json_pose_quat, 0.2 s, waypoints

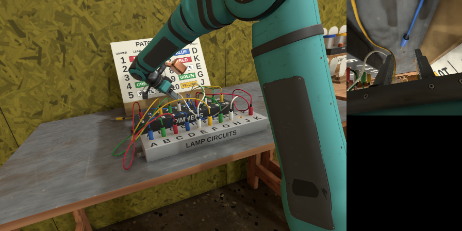R 746 -95 58, -5 -67 -74, 100 -7 0, 40. Camera 4 355 312, 81 -46 -36, -53 -84 -11
{"arm": {"position": [0.746, -0.095, 0.058], "rotation": [0.247, 0.682, 0.635, -0.265], "gripper": 0.040}}

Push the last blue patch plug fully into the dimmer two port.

{"arm": {"position": [0.744, -0.114, 0.017], "rotation": [0.285, 0.665, 0.617, -0.311]}}
